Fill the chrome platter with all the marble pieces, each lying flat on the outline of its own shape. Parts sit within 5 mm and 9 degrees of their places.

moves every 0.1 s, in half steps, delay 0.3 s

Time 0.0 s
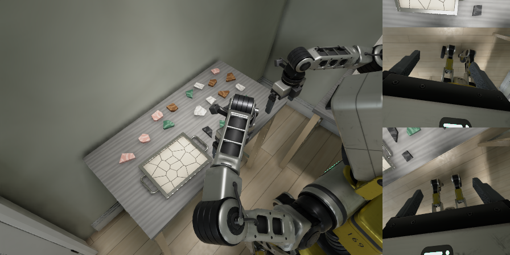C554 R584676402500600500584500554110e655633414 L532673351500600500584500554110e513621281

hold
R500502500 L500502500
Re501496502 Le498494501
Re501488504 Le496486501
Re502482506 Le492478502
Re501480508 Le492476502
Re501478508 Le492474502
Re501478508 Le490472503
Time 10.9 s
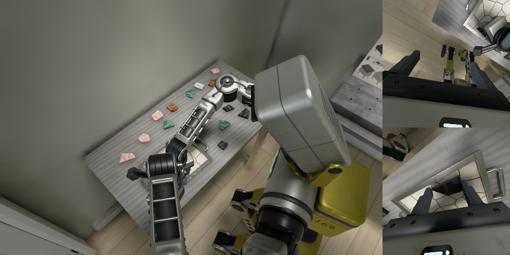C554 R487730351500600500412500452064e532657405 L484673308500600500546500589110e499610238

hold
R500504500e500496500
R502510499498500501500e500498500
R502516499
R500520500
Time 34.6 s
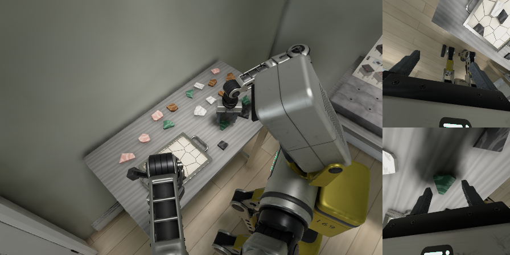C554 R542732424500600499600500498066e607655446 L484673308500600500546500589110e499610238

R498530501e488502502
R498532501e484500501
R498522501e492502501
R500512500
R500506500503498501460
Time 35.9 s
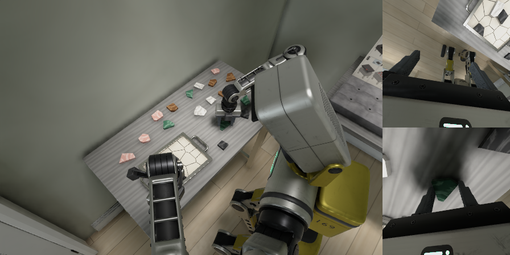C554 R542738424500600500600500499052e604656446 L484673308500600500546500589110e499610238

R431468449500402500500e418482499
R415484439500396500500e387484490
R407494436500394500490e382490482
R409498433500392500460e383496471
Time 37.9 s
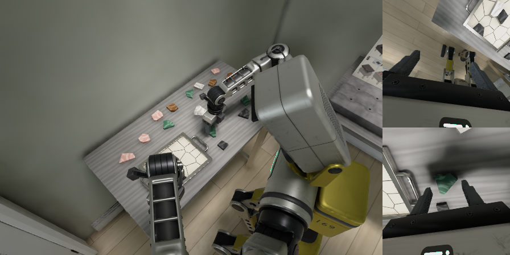C554 R526732415500600500565500576065e587654446 L484673308500600500546500589110e499610238

R500518500
R499532498e487504498
R500532500502500499500e489506497
R498522501e491506499
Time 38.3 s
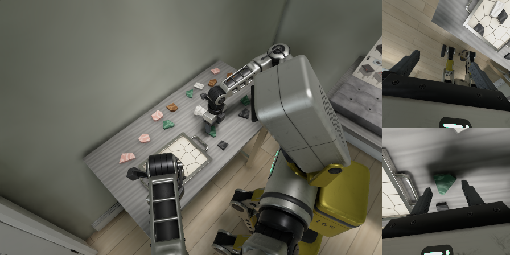C554 R526732415500600500566500575065e587654446 L484673308500600500546500589110e499610238

R500514500
R500506500500500500460
R500500500500500500460
R500500500500500500460
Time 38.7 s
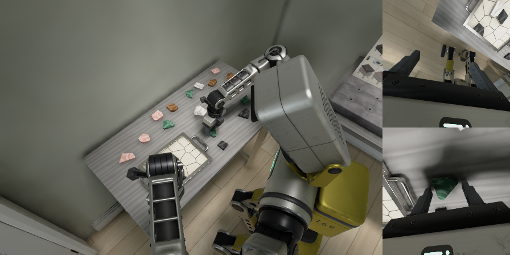C554 R525738415500600500566500575065e585656445 L484673308500600500546500589110e499610238

R500500500500500500490
R500496500500500500490
R500476500500500500490
R495454497500494500500
R475448481500462500500
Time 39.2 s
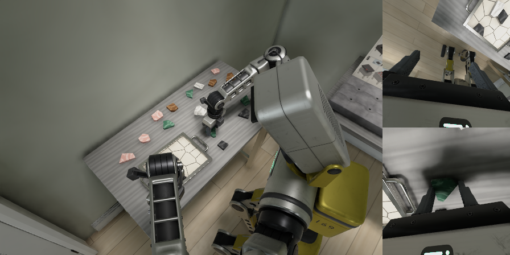C554 R526739415500600501566499575052e584656445 L484673308500600500546500589110e499611238

R449454460500428500500
R424468441500406500500
R409484429500400500500e395490461
R403496422500396500500e388496448
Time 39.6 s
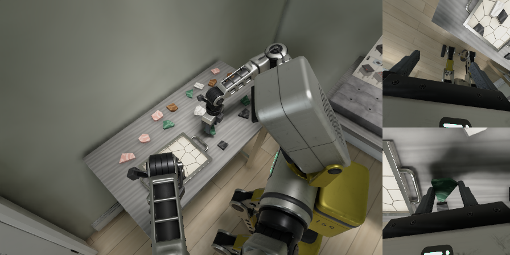C554 R522730412500600501551500586052e584653445 L484673308500600500546500589110e499611238

R401500421500396500500e391504437
R406506425500398500500e405514434
R415508433498402501500e420514436
R435514450499410503500e440516444
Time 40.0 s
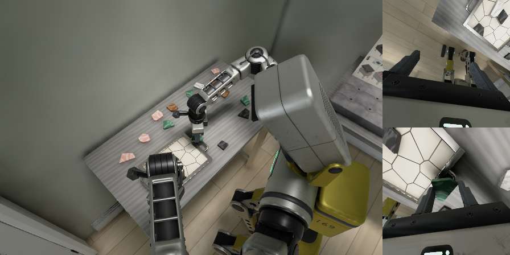C554 R503727397500600501480500598052e563651437 L484673308500600500546500589110e499610238

R455518464501424502500e464516461
R477512482501454502500e483510480
R492504494500482500500
hold
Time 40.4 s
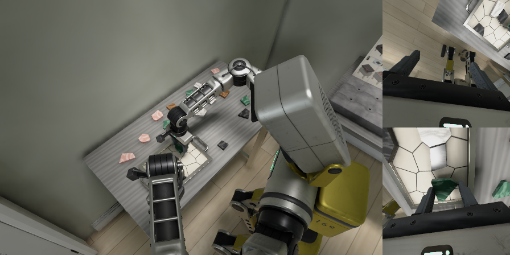C554 R486729385500600500422500563052e545654424 L484673308500600500546500589110e499610238

hold
R501504502500500500500
R501510502
R500516500
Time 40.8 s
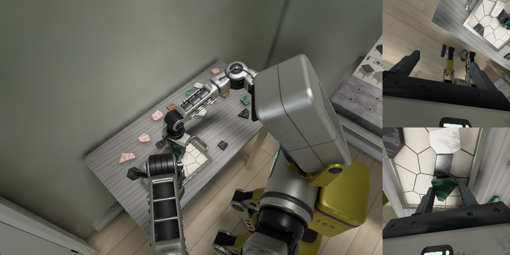C554 R484730383500600500414500551052e543656421 L484673308500600500546500589110e499610238

R497518499
R499518498500498500500
R499516498
R500510500
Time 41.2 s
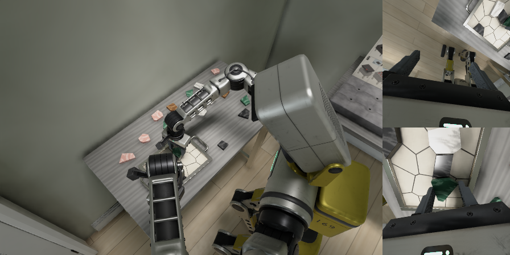C554 R484733383500600500414500551052e543657421 L484673308500600500546500589110e499610238

R500504500
hold
hold
R500500500500500500510
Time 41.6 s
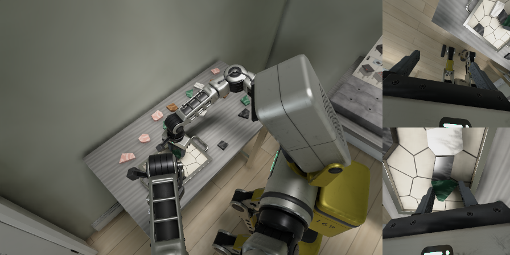C554 R484736383500600500414500551052e542659420 L484673308500600500546500589110e499610238

R500500500500500500507
hold
hold
R500488500
R500468500
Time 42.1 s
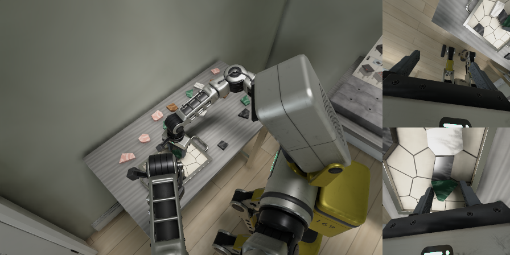C554 R484736383500600500414500551059e542659420 L484673308500600500546500589110e499610238

R509464520500500500514
R524478553500496500500
R537494587500492500500e554486556
R546500607500492500500e570490561
R550500614500492500500e574490560
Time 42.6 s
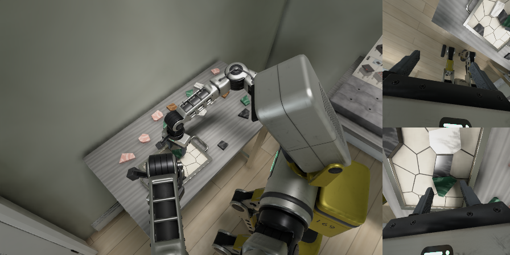C554 R485731384500600500414500551066e543656422 L484673308500600500546500589110e499610238

R551500616500492500500
R551500616500492500500
R551500616500492500500
R549502612500492500500
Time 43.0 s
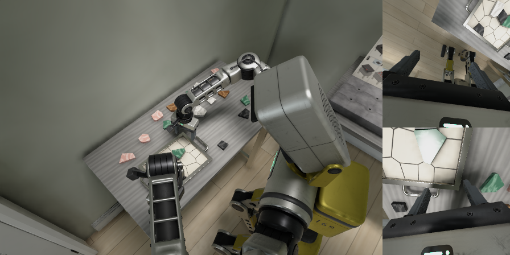C554 R494730405500600500411499546073e557654434 L484673308500600500546500589110e499610238

R546504607500492500500e558498523
R538506591501492497500
R529510568502492499500
R520510542500494500500
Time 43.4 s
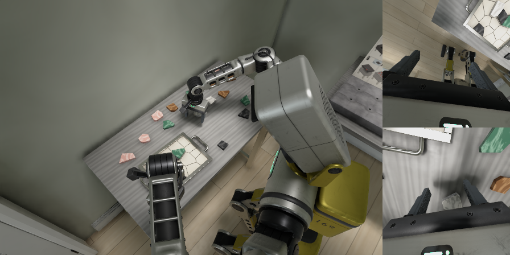C554 R505730429499600500408499540073e574655442 L484673308500600500546500589110e499610238

R508506518
hold
hold
R500500500
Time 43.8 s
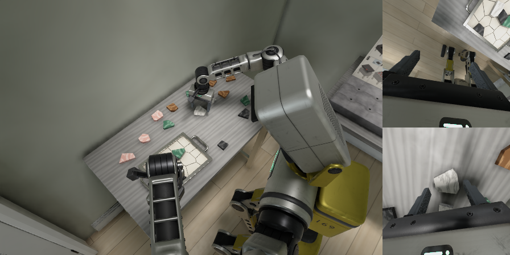C554 R512732444500600500406500535073e581655444 L484673308500600500546500589110e499610238

R500508500
R500524500
R500532500
R498528501
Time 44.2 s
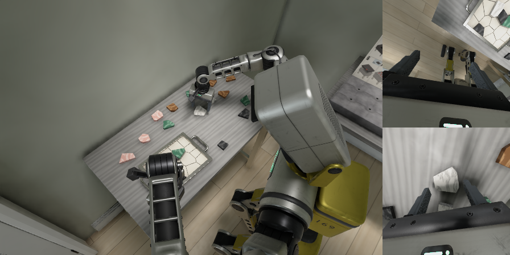C554 R512732445500600500406500535073e581655444 L484673308500600500546500589110e499610238

R498518501
R500510500
R500504500502502499460
R500500500500502500460
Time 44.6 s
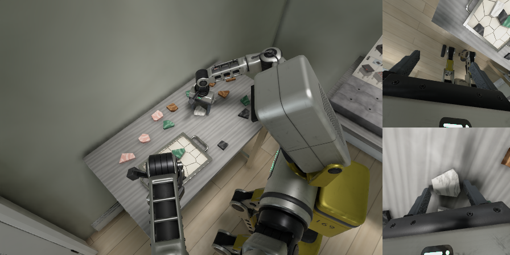C554 R512737445500600500406500535073e580658444 L484673308500600500546500589110e499610238

R500500500500500500460
R500500500500500500490
R500486500500500500490
R500464500500500500490
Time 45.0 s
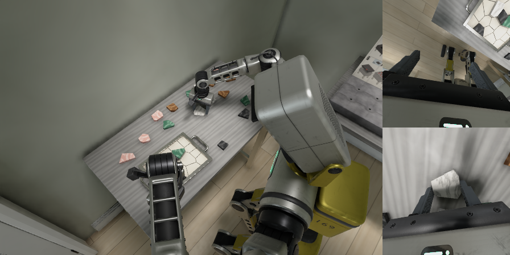C554 R512739445500600500407500536059e579658444 L484673308500600500546500589110e499610238

R497450484500516500500e505474503
R490448457500544500500e496474501
R485460427500568500500e484478495
R479476404500578500500e470486491
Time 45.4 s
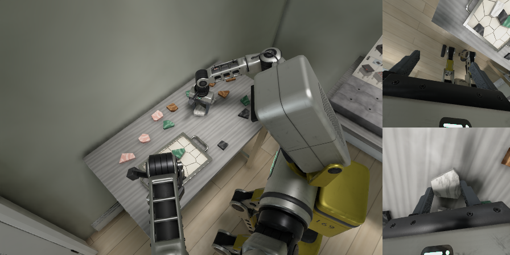C554 R512736445500600500407500536059e580657444 L484673308500600500546500589110e499610238

R477490390500582500500e455494485
R475496386500584500500e448498481
R475498386498584501500e441500475
R475500386498584501500e438496470
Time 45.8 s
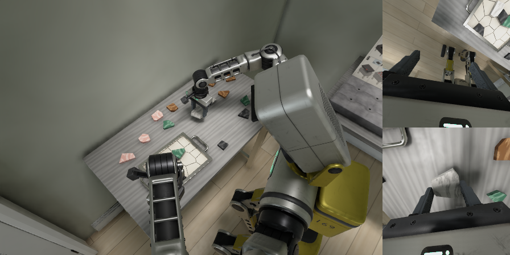C554 R509727431500600501430499571059e577652443 L484673308500600500546500589110e499610238

R475500386498586501500
R475498386498586501500
R477502390500584500500
R479506397500580500500e435506450
